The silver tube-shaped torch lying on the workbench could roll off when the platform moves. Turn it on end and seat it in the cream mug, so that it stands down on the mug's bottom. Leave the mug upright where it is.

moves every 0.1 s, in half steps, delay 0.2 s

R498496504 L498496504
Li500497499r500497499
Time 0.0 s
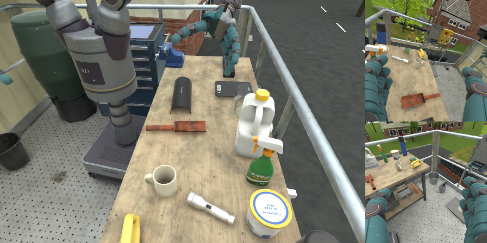C542 R318594390567542439432503427202t500381732i537616735m500616735r463616735e257464505 L519581439460529413410468530202t500620732i537383734m500383734r463383734e498459521

Li500483493r500483493
Li500472487r500472487
R498498501 Li500464478r500464478
Li500474482r500474482
Li500481485r500481485
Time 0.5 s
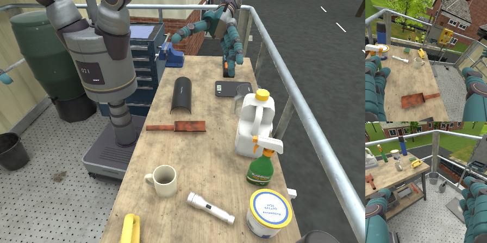C542 R318593390567542439432503427202t500381732i537616735m500616735r463616735e257463505 L519581439460529413410467530202t500620732i537360725m500383734r463360725e498459522

hold
Li500495496r500495496
Lt500499500m500501500
L498500497t500494500m500506500
L496504488t500489500m500512500
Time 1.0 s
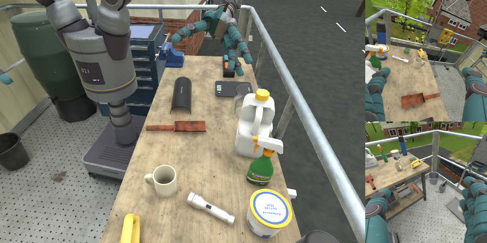C542 R318594390567542439432503427202t500381732i537616735m500616735r463616735e257463505 L519581439460529413410467530202t500619732i537336706m500383735r463336706e498459522

L493514468503498500500t500489500m500512500
L490524447507494500500t500491500m500511500
L485530431516488498500t500493500m500511500
L482530423525482496500t500494500m500511500
L481526422529478495500t500494499m500511499
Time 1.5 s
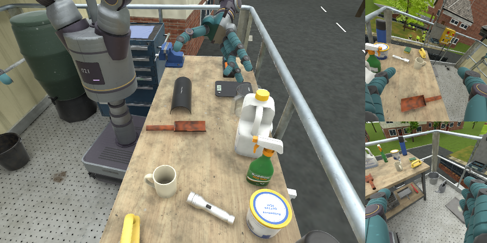C542 R318594390567542439432503427202t500381732i537616735m500616735r463616735e257463505 L517587429463533413410465526174t500605733i537336706m500402735r463336706e498460518

L480524427532476493500t500493499m500511500
L484522432531476491500t500492499m500512500
L484520432531476491500t500491500m500506500
L483524430531476491500t500491500m500505500
L480524427533476490500t500491500m500503500
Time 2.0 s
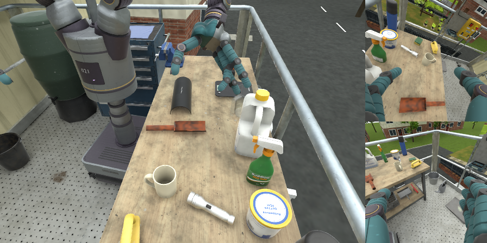C542 R318594390567542439432503427202t500381732i537616735m500616735r463616735e257463505 L514595409480555419406465499146t500594732i537336706m500419734r463336706e485451514

L480524424532476489500t500491500
L479522423529474488500t500501500i500501501m500504500r500501501
L481522429526476488500t500494501i500507506m500515500r500507506
L482520436522480489500t500497500i500500501m500501500r500500501
L484518442518482491500t500495500m500496500e509520463
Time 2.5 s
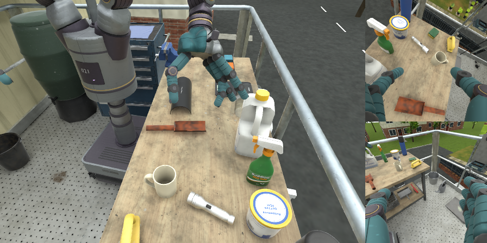C542 R318594390567542439432503427202t500381732i537616735m500616735r463616735e257463505 L510603392497574433407473474135t500586732i537336707m500423734r463336707e480449509

L490512450513484490500t500497499e515522466
L495506461510486493500e514520469
L491504469508490494500i500499499r500499499e511518469
L493504470508490494500
L493506468506492495500
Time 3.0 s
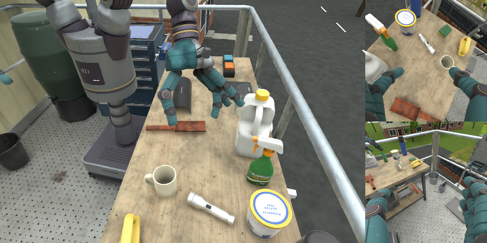C542 R318593390567542439432503427202t500381732i537616735m500616735r463616735e257463506 L507610378512583446411485457129t500580732i537336707m500423734r463336707e482453499

L494510462508490494500
L489524446511482492500
L482538423513474488500
L480546410514470485500
R498498501 L481550412512468483500
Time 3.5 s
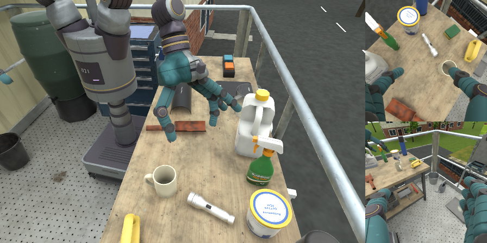C542 R318593390567542439432503427202t500381732i537616735m500616735r463616735e257463506 L505616366524587457417495444129t500580732i537336706m500423734r463336706e483462484

L486554418510466483500
L488558424505466484500
L493562430502466483500
L497568437501468484500
R500496503 L501578444498472487500
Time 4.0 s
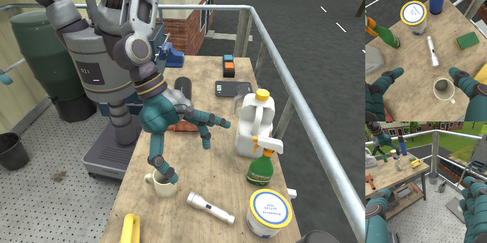C542 R318594390567542439432503427202t500381732i537616735m500616735r463616735e257463506 L502632346544587478438511422129t500580731i537336706m500423734r463336706e477486453

L508582454497480490500
L513576468495490494500
L514560482494498495500
L511538494
L506520498
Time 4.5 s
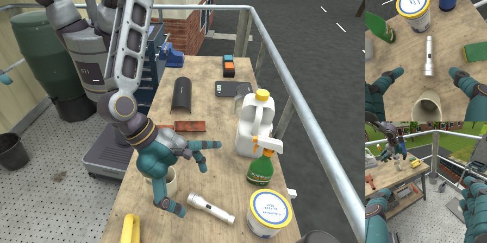C542 R318594390567542439432503427202t500381732i537616735m500616735r463616735e257463506 L504653336552585488454516413129t500580731i537336706m500423734r463336706e470510436

L503506500
hold
hold
hold
R498498504
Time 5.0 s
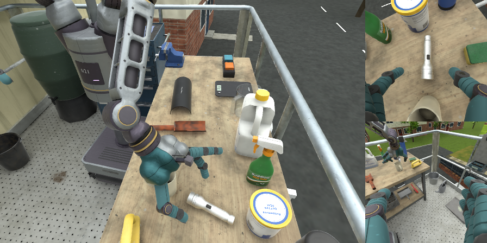C542 R318593390567542439432503427202t500381732i537616735m500616735r463616735e257463506 L505656335552584485453514413129t500580731i537336706m500423734r463336706e470512435

hold
L497494502
L498490504
hold
hold
hold
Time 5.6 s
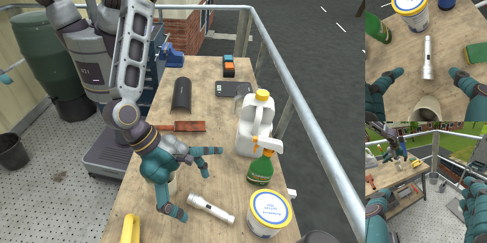C542 R318594390567542439432503427202t500381732i537616735m500616735r463616735e257463506 L505655335552584485453514413129t500580731i537336706m500423734r463336706e470512436

L498500504t500499500m500501500
L498506504t500493500m500507500
L499512506500502500500t500488500m500512500
L499514506m500512500
R500496503 L502514506500502500500t500493500m500512500
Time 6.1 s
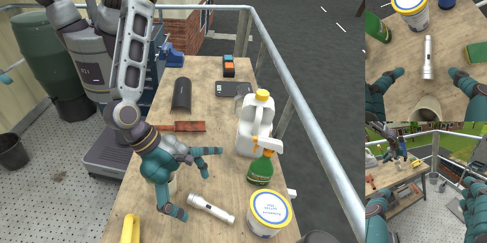C542 R318594390567542439432503427202t500381732i537616735m500616735r463616735e257463506 L505657336552584485452514413117t500575732i537336706m500429734r463336706e470512435

L501516504t500493500m500512500
L502516506t500489500m500512500
L501516504t500488500m500512500
L502514503t500488500m500512500
L501512502t500488500m500511500
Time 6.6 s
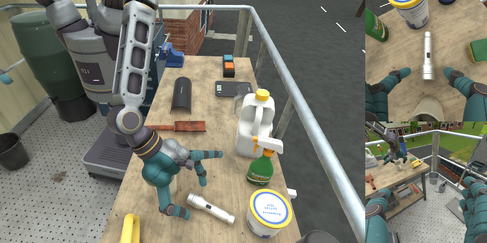C542 R318594390567542439432503427202t500381732i537616735m500616735r463616735e257463506 L506662336552584485452514414085t500561732i537336706m500448735r463336706e470516434

L500506503t500488500m500505500
L500502503t500499500m500503500
Lt500493499i500506505m500513497r500506505
Lt500496500i500499500m500501500r500499500
Lt500495499i500501501m500504499r500501501
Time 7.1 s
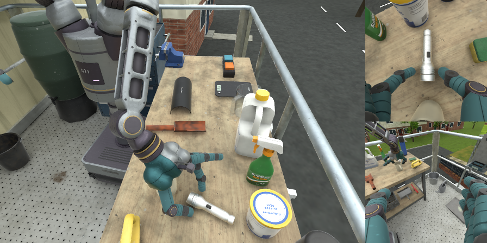C542 R318594390567542439432503427202t500381732i537616735m500616735r463616735e257463506 L506665336552584485452514414061t500549732i537337708m500460734r463337708e470518434

Lt500490498i500507506m500512497r500507506
Lt500497501i500499499m500503501r500499499
Lt500497501m500501502
Lt500498501m500500502
Lt500496501m500503501
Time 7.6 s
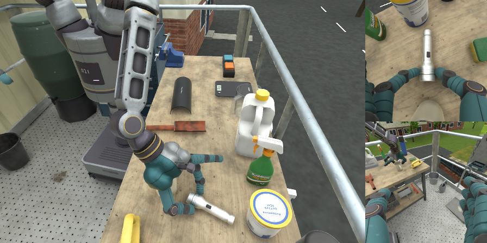C542 R318594390567542439432503427202t500381732i537616735m500616735r463616735e257463506 L506665336552584485452514414045t500541731i537340710m500468733r463340710e470518434

Lt500496500i500499499m500504500r500499499
Lt500495500m500505500
Lt500498499m500503499
Lt500491497i500505505m500514495r500505505
Lt500484495i500510508m500524491r500510508
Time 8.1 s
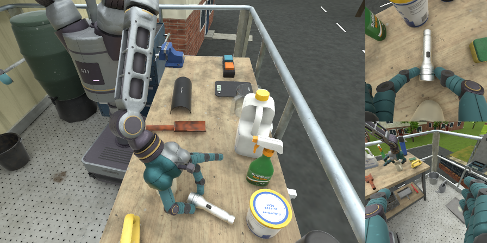C542 R318594390567542439432503427202t500381732i537616735m500616735r463616735e257463506 L506665336552584485452514414039t500538732i537336707m500470735r463336707e470518434

Lt500480493i500510508m500530488r500510508
Li500510508r500510508
L500486503t500480494i500510507r500510507
L500478503i500511507r500511507
L500462503i500511507r500511507
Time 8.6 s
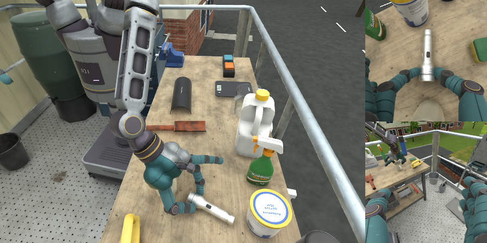C542 R318594390567542439432503427202t500381732i537616735m500616735r463616735e257463506 L506665336552584485452514414036t500536731i537350718m500472734r463350718e470517434

L497450502i500511507r500511507
L498440501i500511506r500511506
L497442502i500511506r500511506
L500452503
L498466504i500507503r500507503
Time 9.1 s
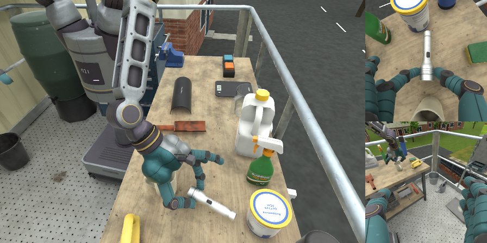C542 R318594390568542439432503427202t500381732i537616735m500616735r463616735e257463506 L506654336552584484451514414036t500536731i537368729m500472734r463368729e471510437

L500480503
hold
L498494501
hold
hold
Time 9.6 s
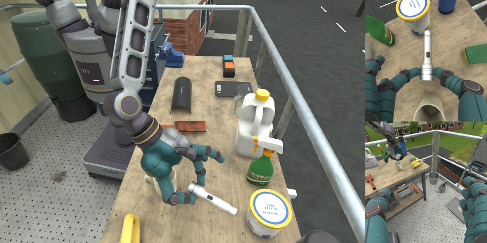C542 R318594390567542439432503427202t500381732i537616735m500616735r463616735e257463506 L506650336552584485451514414036t500536731i537375732m500472734r463375732e471507438

hold
L498484504500502497500
L498472504502506496500
L497460502506514495500
L497456502512520493500
L495454504518526491500
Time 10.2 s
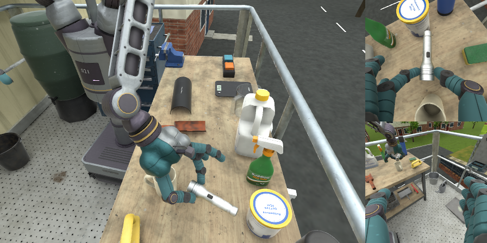C542 R318594390567542439432503427202t500381732i537616735m500616735r463616735e257463506 L506646336553583484448517417036t500536731i537375732m500472734r463375732e471504439

L492452503520530490500
L492448503520530487500
L492450506520530487500
L490454507520530487500
L492454506522528489500
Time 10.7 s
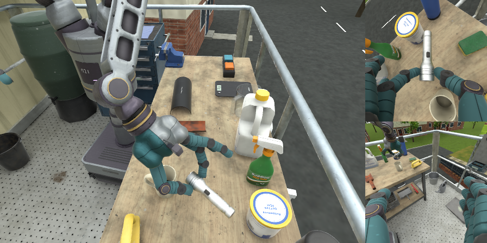C542 R318594390567542439432503427202t500381732i537616735m500616735r463616735e257463506 L505636336556581484432533435036t500536731i537375732m500472734r463375732e470499441

L489454506522528489500
L489456506522528489500
L488458507522528489500
L486458508523528488500
L486458508523528488500
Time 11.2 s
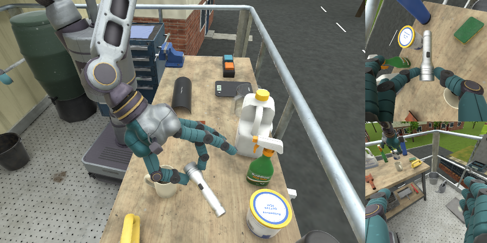C542 R318594390567542439432503427202t500381732i537616735m500616735r463616735e257463506 L503625338559579483421552467036t500536731i537375732m500472734r463375732e467492443

L486460508523528488500
L484464509523528488500
L484466509523526488500
L483466508523526488500
L483466508523526488500e493498498
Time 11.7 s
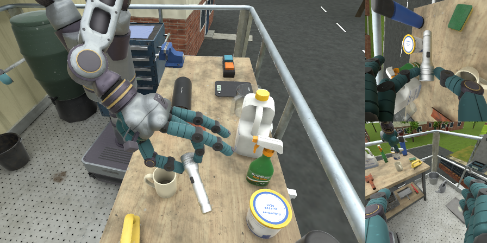C542 R318594390567542439432503427202t500381732i537616735m500616735r463616735e257463506 L500617339563576483423563498036t500536731i537375732m500472734r463375732e465488445

L482468509523526488500
L483470510524526489500
L482472509526526488500
L482474509526526488500
L480476510525524486500
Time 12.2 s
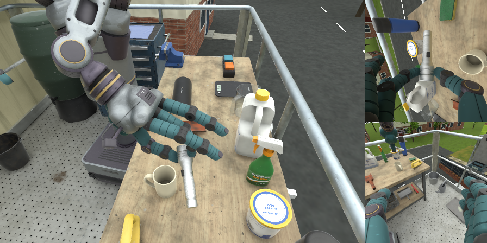C542 R318594390567542439432503427202t500381732i537616735m500616735r463616735e257463506 L496610341566573483433568531036t500536731i537375732m500472734r463375732e463484446

L481476512525524486500
L480476510526524488500
L480480510526524488500
L480484510526524488500
L480484510526524488500
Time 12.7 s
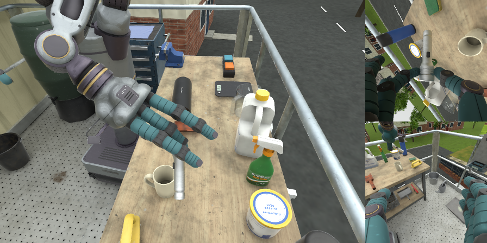C542 R318594390567542439432503427202t500381732i537616735m500616735r463616735e257463506 L492605342570569483452564560036t500536731i537375732m500472734r463375732e460482446

L480484510527524489500
L480488510527524489500
L481490512529524488500
L480492510528524487500
L480494510528522487500
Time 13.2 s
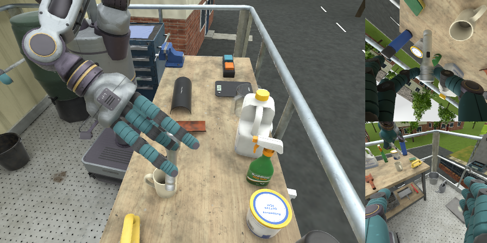C542 R318594390567542439432503427202t500381732i537616735m500616735r463616735e257463506 L487603345573566483474550583036t500536731i537375732m500472734r463375732e457480446

L480496510528522487500
L480498510529522488500
L480500510527522489500
L481502512527520489500
L483504510529520488500
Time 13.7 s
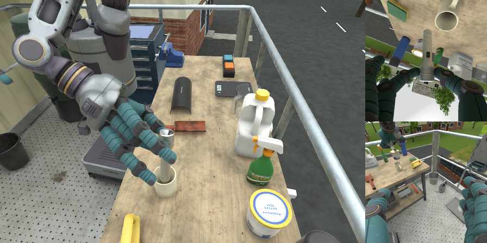C542 R318594390567542439432503427202t500381732i537616735m500616735r463616735e257463506 L482603346576562483499527596036t500536731i537375732m500472734r463375732e453481444

L482506509526518488500
L483506508523516490500
L486506508515512494500
L490504507509506496500
hold
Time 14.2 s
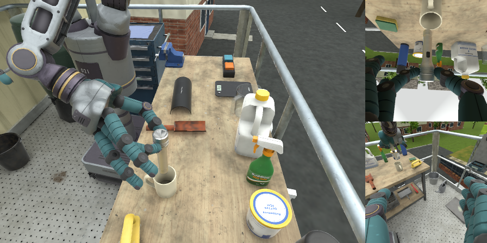C542 R318594390567542439432503427202t500381732i537616735m500616735r463616735e257463506 L478605348579559484517504598036t500536731i537375732m500472734r463375732e449483441

hold
L500494503500500500500
hold
L498496504
L498504504
L498518504
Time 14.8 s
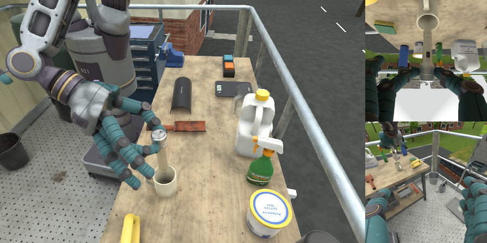C542 R318594390567542439432503427202t500381732i537616735m500616735r463616735e257463506 L477606349579559484519501598036t500536731i537375732m500472734r463375732e448484440

L500536503e503534480
L500552503
L501564504
L500566503
L498564504498502501500
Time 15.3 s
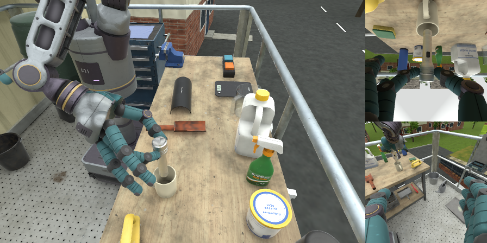C542 R318594390567542439432503427202t500381732i537616735m500616735r463616735e257463506 L477617349580559485518501598036t500536731i537375732m500472734r463375732e448491436

L498562504
L500550503
L497540502
L497526502
L498520504
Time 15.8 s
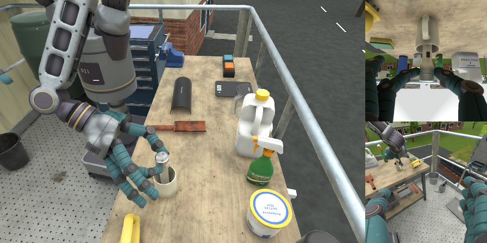C542 R318594390567542439432503427202t500381732i537616735m500616735r463616735e257463506 L477632349580558484519501598036t500536731i537375732m500472734r463375732e447499431

L500510503
L500506503
hold
hold
hold
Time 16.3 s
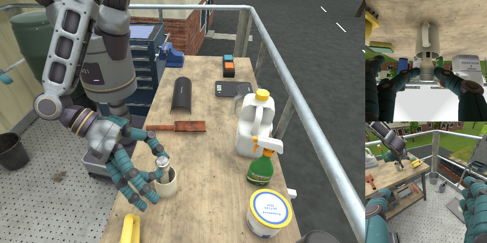C542 R318593390567542439432503427202t500381732i537616735m500616735r463616735e257463506 L477636349579558484519501598036t500536731i537375732m500472734r463375732e446503430

L500500503500498500500t500485495i500501500m500522492r500501500
L500498503t500495499i500501500m500508498r500501500
Lt500501500i500499500m500499500r500499500
Lt500501500i500499500m500499500r500499500
Lt500502500m500499500
Lt500502500m500499500
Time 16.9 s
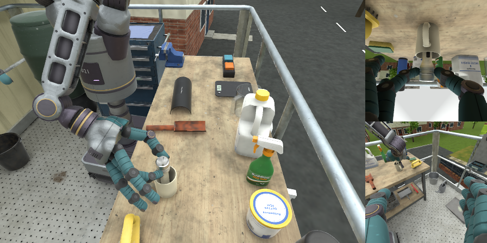C542 R318594390567542439432503427202t500381732i537616735m500616735r463616735e257463506 L477637349580559484518501598040t500538732i537375732m500470735r463375732e446503430

L492492503t500506500i500493497m500493500r500493497
L484484505t500513500i500479488m500486500r500479488
L469472509t500516500i500478487m500482500r500478487
L455460514t500517500i500479486m500481500r500479486
L439446516t500517500i500483488m500482500r500483488
L431436515t500511500i500487491r500487491e474476505
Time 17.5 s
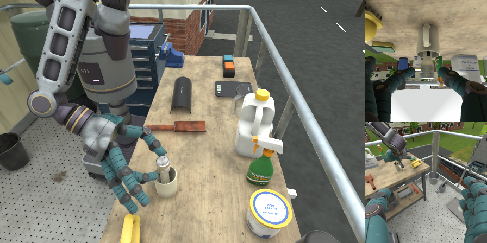C542 R318594390567542439432503427202t500381732i537616735m500616735r463616735e257463506 L473634350579559484519501598070t500552732i537355720m500454735r463355720e445502430

L424430515t500505500i500490492r500490492e472474506
L428428517
L431430515
L444440515i500494495r500494495
L459454509i500494494r500494494
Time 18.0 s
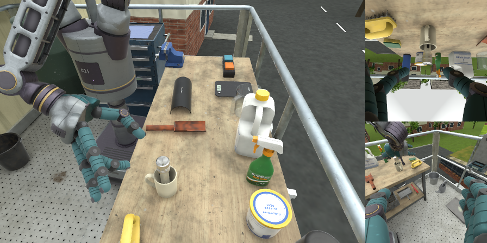C542 R318594390568542439432503427202t500381732i537616735m500616735r463616735e257463506 L453616354579559483519502598096t500564732i537341711m500439735r463341711e438490434

L475470507i500494494r500494494
L490484503i500495495r500495495
Li500496496r500496496
hold
hold
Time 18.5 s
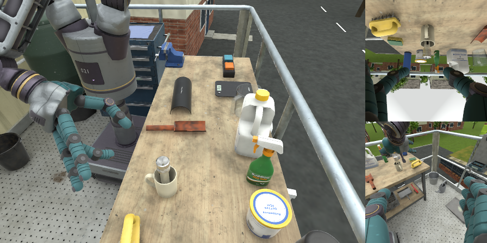C542 R318594390567542439432503427202t500381732i537616735m500616735r463616735e257463506 L447609355579559484519501598096t500564732i537340711m500439735r463340711e435487435

Li500496496r500496496
Li500496496r500496496
Li500496496r500496496
L502498503i500496496r500496496
Li500496496r500496496
Li500492493r500492493
Li500491492
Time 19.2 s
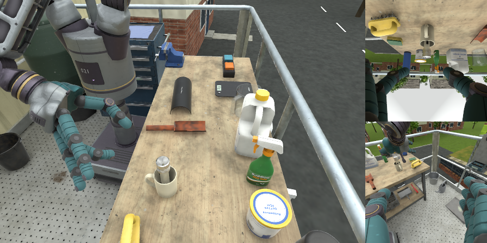C542 R318594390567542439432503427202t500381732i537616735m500616735r463616735e257463506 L447610355580559484518501598096t500564732i537345714m500439735r463344714e435487435

hold
Li500494494r500494494
Li500494494
Li500494494
Li500496496r500494494
Lr500494494
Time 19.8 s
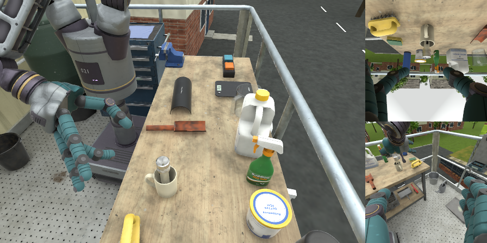C542 R318594390567542439432503427202t500381732i537616735m500616735r463616735e257463506 L447610355580559484518501598096t500564732i537341711m500439735r463340710e435487435

Li500496496
Li500496496
Li500496496
Li500496496
Li500496496
Li500496497
Li500495496
Li500493494
